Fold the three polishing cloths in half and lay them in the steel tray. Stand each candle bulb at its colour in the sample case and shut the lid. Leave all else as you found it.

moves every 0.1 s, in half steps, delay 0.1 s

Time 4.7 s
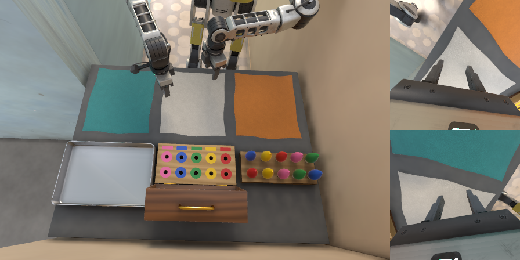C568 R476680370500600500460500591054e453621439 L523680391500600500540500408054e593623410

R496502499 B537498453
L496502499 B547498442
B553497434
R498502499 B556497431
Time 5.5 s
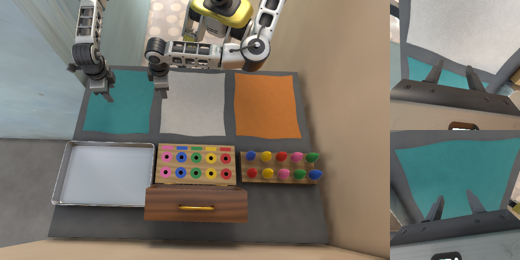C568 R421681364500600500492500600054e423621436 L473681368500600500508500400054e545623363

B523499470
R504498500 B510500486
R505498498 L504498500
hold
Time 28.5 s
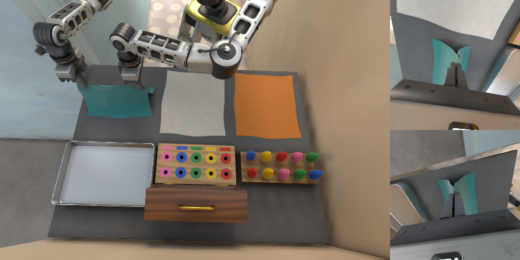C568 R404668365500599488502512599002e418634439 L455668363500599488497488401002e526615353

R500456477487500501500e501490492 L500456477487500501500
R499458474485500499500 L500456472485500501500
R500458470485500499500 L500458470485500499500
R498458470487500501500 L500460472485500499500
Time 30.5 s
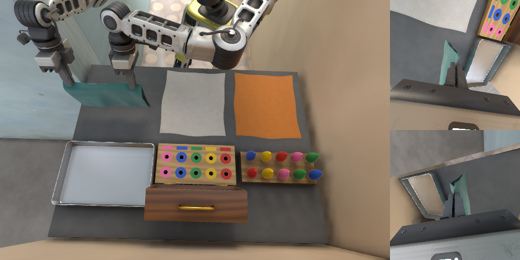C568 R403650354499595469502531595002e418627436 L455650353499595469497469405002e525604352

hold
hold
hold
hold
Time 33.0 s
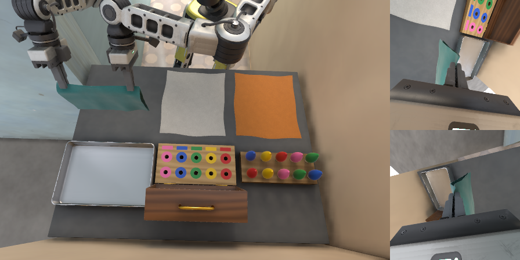C568 R405642346499588453502547588002e418627435 L456642345499588453498453412002e526598352

B505500509
B507500511
B508500513
B508500515
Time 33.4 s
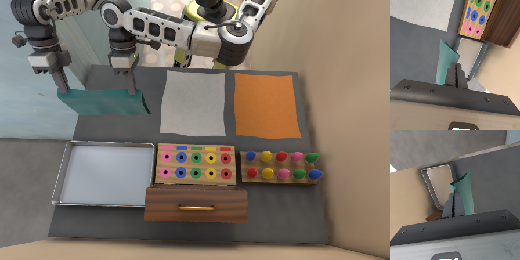C568 R407642341500588453500547588002e417627430 L458642341500588453501453412002e528598350

B508500516
B509500516
B510500516
B510500517
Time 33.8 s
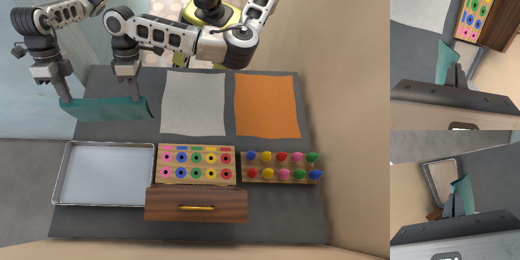C568 R410642333503588453495547588002e416627422 L462642335503588453505453412002e531598348

B509500517
B509501517
B509501516
B508500515
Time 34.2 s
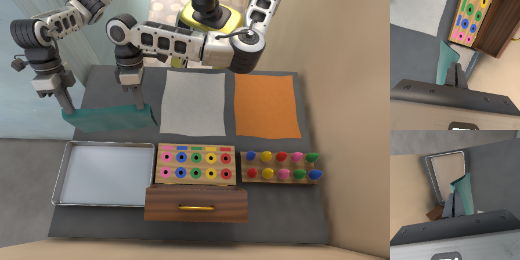C568 R415642323505588453491547588002e416627413 L466642329505588453509453412002e535598345

B507500513
B507500512
B506500510
B505500509
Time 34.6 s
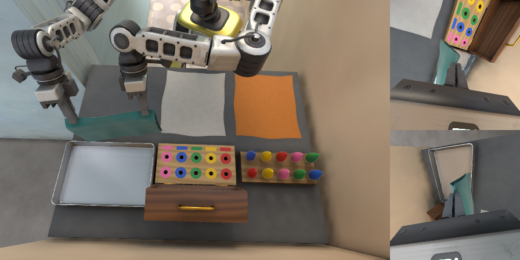C568 R419642316507588453487547587002e416627406 L470642324507588454513453413002e537598343

B504500507
B502500504
hold
hold
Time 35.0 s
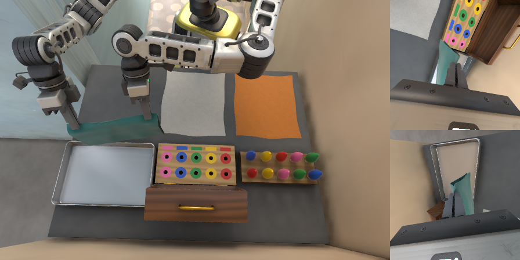C568 R421642312508588454485547587002e417627402 L471642321508588454515453413002e539598341

hold
hold
hold
hold
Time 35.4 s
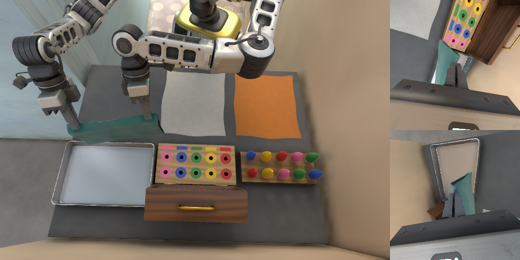C568 R421642313508588453485547587002e417627403 L471642321508588454515453413002e539598342

hold
hold
hold
hold
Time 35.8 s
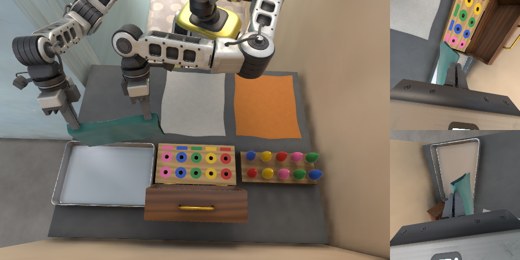C568 R421642313508588453485547587002e417627403 L471642321508588454515453413002e539598342

hold
hold
hold
hold
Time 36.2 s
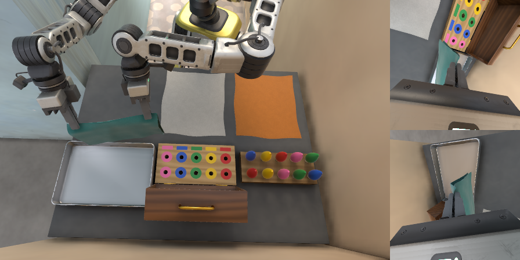C568 R421642313508588453485547587002e417627403 L471642321508588454515453413002e539598342

hold
hold
hold
hold
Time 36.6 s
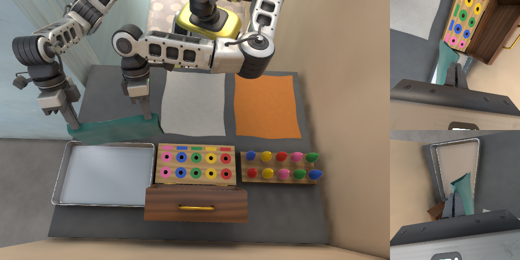C568 R421642313508588453485547587002e417627403 L471642321508588454515453413002e539598342

hold
hold
hold
hold
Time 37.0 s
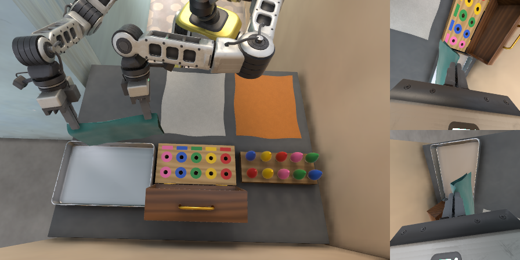C568 R421642313508588453485547587002e417627403 L471642321508588454515453413002e539598342

hold
R492500493496502500500 L492500486496502500500
R485498484489506500500 L486498469490506498500
R476498474484508498500 L478498451484508498500
R468498467479510499500 L471498440479510499500
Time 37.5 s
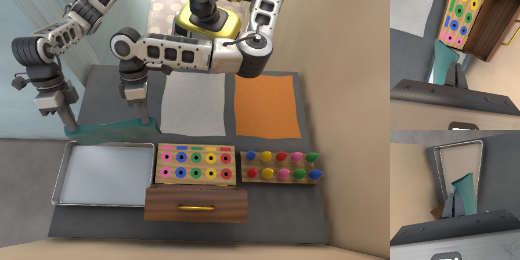C568 R419642310507586449488552585002e416627403 L469642317507586449512449415002e538598342

R468500460477512498500 L470498436477512498500
R471498457477512498500 L472496436477512498500
R474498456477510498500 L476498438477512500500
R476498455477510500500 L478498439477512500500
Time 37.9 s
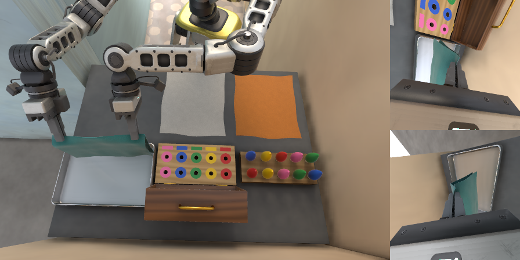C568 R412642302503576435496565576002e416629403 L463642303504576435505435424002e534598343

R481500453477512500500 L481500437477512500500
R485500450477512500500 L482500438475510499500
R487506444473506498500 L485508437473506498500
R487514438468502499500 L488516436470504500500
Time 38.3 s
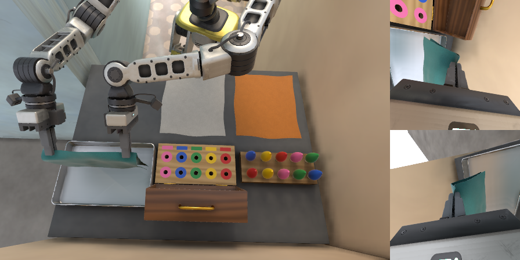C568 R408642291498563423501577563002e419629402 L459642290499563423499423437002e531600344

R488526440468500501500 L490526441468502501500
R493532449470500502500 L493534450470500502500
R495544466478500501500 L494544466478500501500
R497552480489500502500 L497552480487500501500e476528513
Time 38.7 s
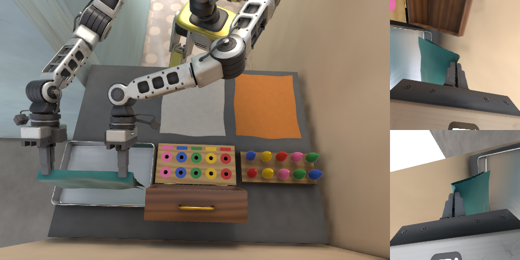C568 R406648279498545411502589545002e425629398 L457648278498545411499411455002e526606346

R498548489495500502500 L499548491e481518510
R500536496496500500500 L501536496497500501500
R501520498 L501520498
R500508500 L500506500
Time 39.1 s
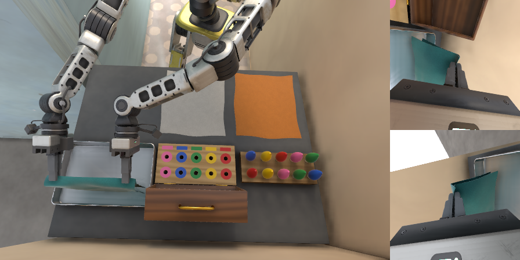C568 R405657277498541409501591541002e429629395 L457657276498541409499409459002e523611349

hold
hold
hold
hold
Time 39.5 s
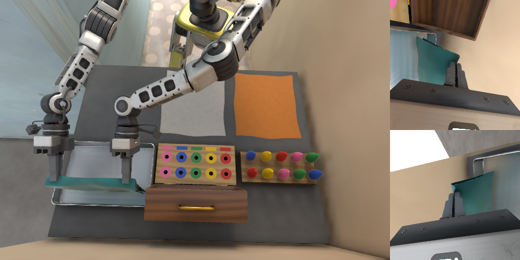C568 R405658277498541409501591541002e430629395 L457657276498541409499409459002e522612349

hold
hold
hold
hold
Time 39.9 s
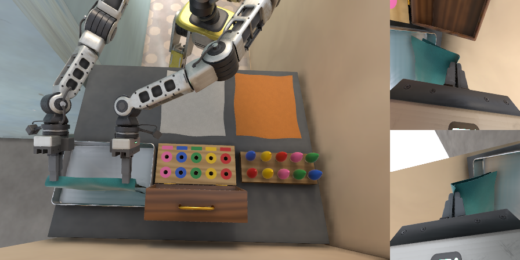C568 R405658277498541409501591541002e430629395 L457657276498541409499409459002e522612349

hold
hold
hold
hold
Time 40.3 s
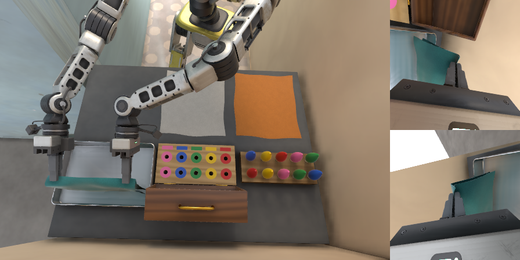C568 R405657277498541409501591541002e430629395 L457657276498541409499409459002e522612349

hold
hold
hold
hold
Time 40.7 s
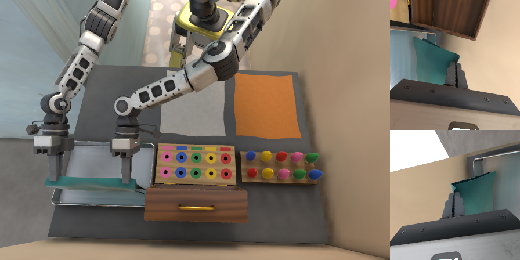C568 R405657277498541409501591541002e430629395 L457657276498541409499409459002e522612349

hold
R500510500503500499500 L500512500503500499500
R499520502507500498500 L501522503506500500500
R500528506513500500500 L500530506513500500500
R501532513517500500500 L500534513517500500500
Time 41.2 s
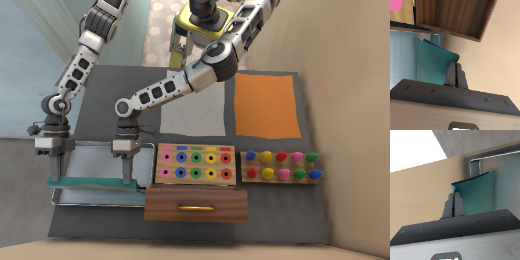C568 R405660277498544410501590544002e431627394 L457660276498544410499410456002e522613349

R500534523522500499500 L500534523520500499500
R499532532523500500500 L501532532522500499500
R499534536523502500500 L502532535522500499500
R501532537522502499500 L502532535522500499500
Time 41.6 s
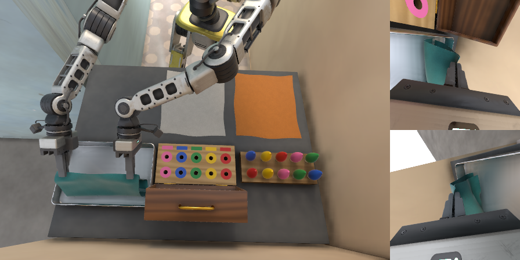C568 R405668283498558418501582558002e429629395 L457668281498557418499418443002e523614349

R502532535522500499500 L502532535523500500500
R500532534522498499500 L500532534523500500500
R500532534522500499500 L500532534522500499500
R501532532522500499500e501506503 L501532532522500498500
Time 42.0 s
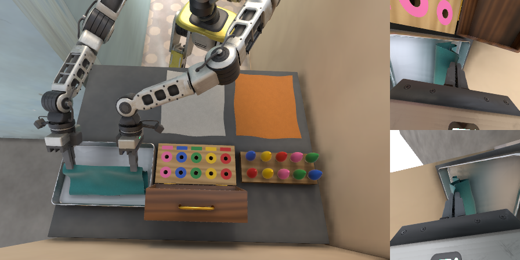C568 R406675290498570429502571570002e425633399 L457675289498570429498429430002e524615348

R501534532522500499500e507504498 L502534530522500499500
R502536530522500499500e505500498 L502536530522500499500
R502536530522500499500 L502536530522500499500
R500534528522500499500 L502534530520500499500
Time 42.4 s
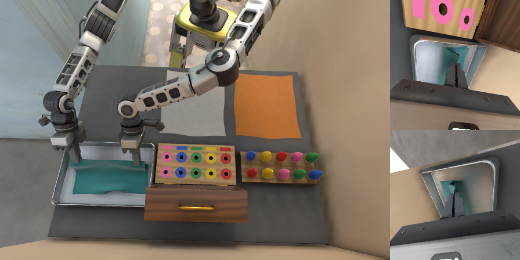C568 R406682297498581441502559581002e426634399 L457682296498581441498441419002e525618348

R500534528519500501500 L500534528517500500500
R501534526515500499500 L502534524515500499500
R501530522513500499500 L501530520513500499500
R501520515509500499500 L499522515509500499500
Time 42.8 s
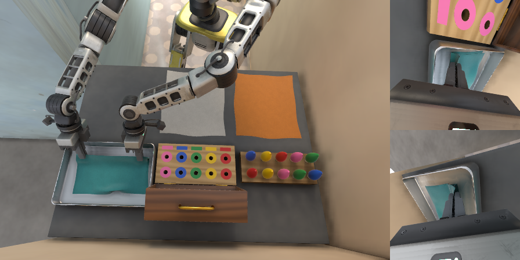C568 R406690303499588452503548588002e427633398 L458690302499588452497452412002e524621349

R500510506 L499510508
R499506504502500501500 L499502504502500501500
hold
L503500499
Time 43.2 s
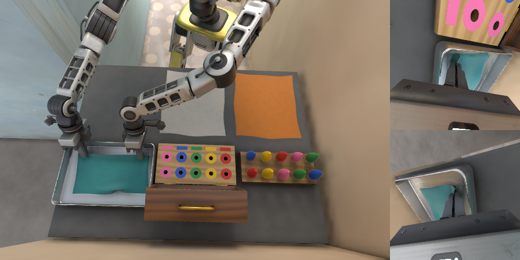C568 R406692304499589455502545589002e428633398 L457692303499589455498455411002e524622350

hold
hold
R500500500500500500513 L500500500500500500513
hold
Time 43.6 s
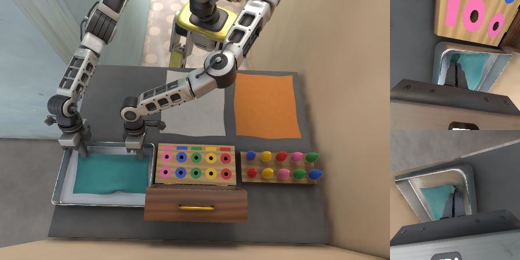C568 R406692304499589455502545589002e428633398 L458692303499589455498455411003e524622350

R500500500
hold
hold
R500498500 L500498500
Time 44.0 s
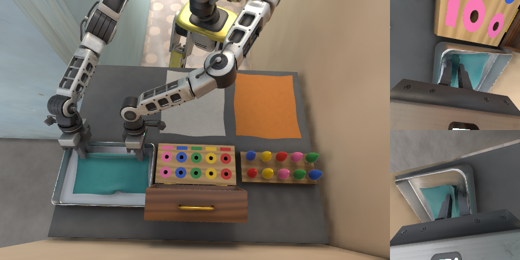C568 R406692304499589455502545589015e428633398 L458692303499589455498455411015e524622350

R499496502 L499496502
R500490504 L500490504
R500482506500500500503 L500482506500500500503
R500474511502500501500 L499472508
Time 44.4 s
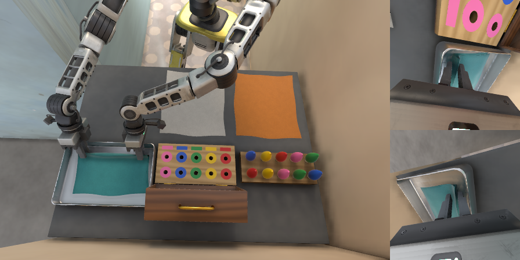C568 R406690305499589455502545589017e426634399 L458690304499589455497455411015e525622349

R500466513504500500504 L500464511503500499503
R501456515504500500500 L501456515504500500500
R501450515504500500503 L500452517506500500504
R501458515506500500500 L501458515508500501500
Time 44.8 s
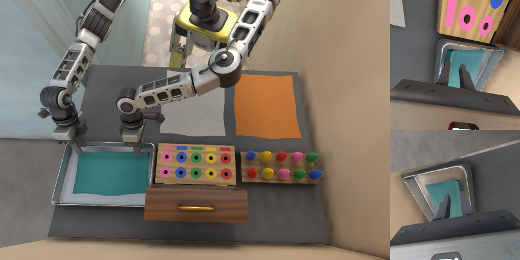C568 R406682308499590457502543590025e422635402 L458682307499590457497457410026e526617347

R500466511509500499500 L500468513509500499500
R499484508 L500482506
L499494504
hold
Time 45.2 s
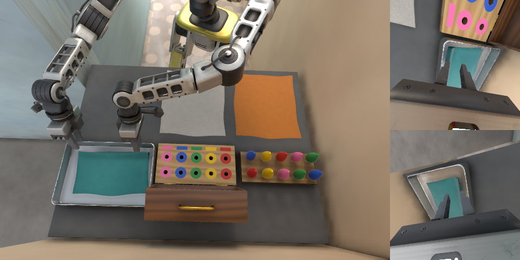C568 R406676310499592461503539592025e420632402 L458676309499592461497461408026e528614346

R501498498
hold
hold
R513500516502500501504 L514498514504500500504
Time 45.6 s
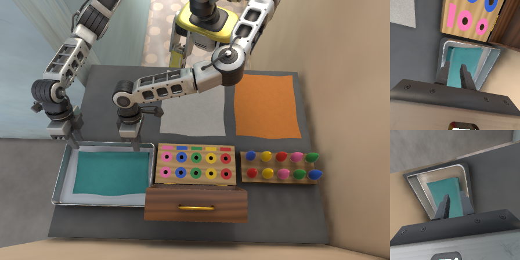C568 R406676310499592461503539592025e420632402 L458676309499592461497461408026e528614346

R531498533506500500511e492532523 L531496531508500501511
R550496550511500500500 L550494548510500502500
R564494562515500499508 L564496562513500499508
R571498567517500500500 L571498567515500499500
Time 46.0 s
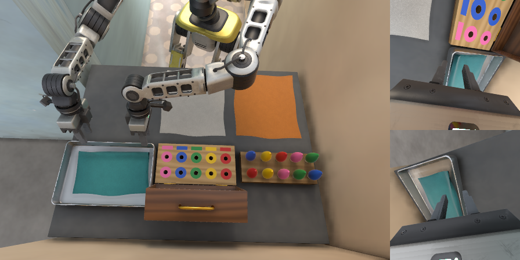C568 R414675318499594466503534594045e418638406 L466675317499594466497466406045e536613343

R572500565517500500506 L573498568517498500505
R574502564515500499500e496518518 L574500564518498498500
R575502562515500499500e493508514 L575502562516500497500
R577504558513500499500e490500509 L577506558513500499500
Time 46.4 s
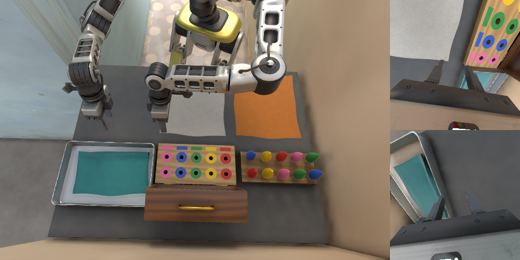C568 R430675332499597477503523597050e417643412 L482675331499597477498477403050e552612339

R582508556513500499500e494500504 L580508555513500500503
R583512552513500499500e494492498 L581512551513500500500
R584516550511500498503e496486492 L582516550511500498500
R582518550511500498500e500486489 L584520550511500498500
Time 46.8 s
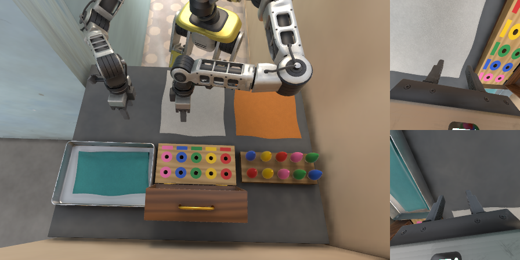C568 R448677344499599486503514599050e415643413 L499677342499599486497486401053e568613339

R583520548511500498500e508490484 L582522550511500498500
R582522550511500500500e513492481 L580522549511500500500
R577526550511500500500e519498484 L577524552511500500503
R572530552509498499500e518500485 L574530553511500500500
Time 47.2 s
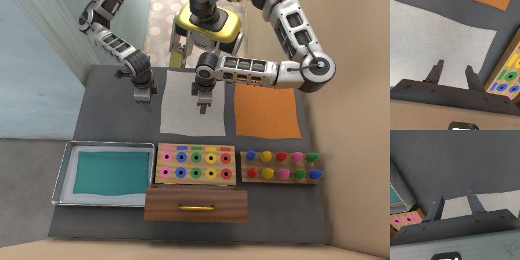C568 R465681355499600494503506600053e416641410 L517681353499600494497494400053e585615342

R568534553509498499500e519508490 L567534550509500499500
R552530543507500498500 L552532543507500498500
R538524531 L537524533
R520514516503500499500 L519514518
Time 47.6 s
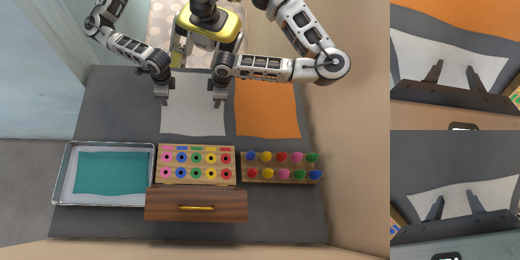C568 R478688365500600499503501600053e421643408 L530688363500600499497499400056e598617349

hold
hold
hold
R499508497 L499508497
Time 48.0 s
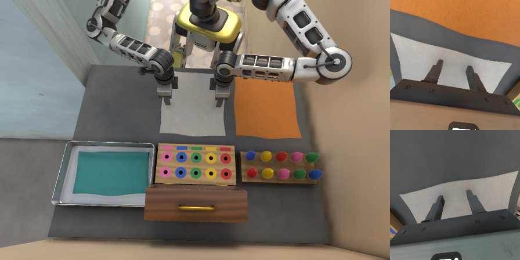C568 R480689366500600500502500600053e422644408 L531689365500600499497499400056e600618350

R500518496 L500518496
R499522497 L501522496
R500520500 L501520498
R500516500 L500516500
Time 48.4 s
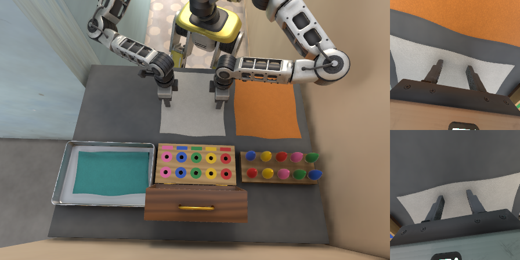C568 R480693366500600500502500600053e422645408 L532693364500600500497500400056e600619350

R500512500 L500512500
R500508500 L500508500
L500504500
R500502500 L500502500502500501497
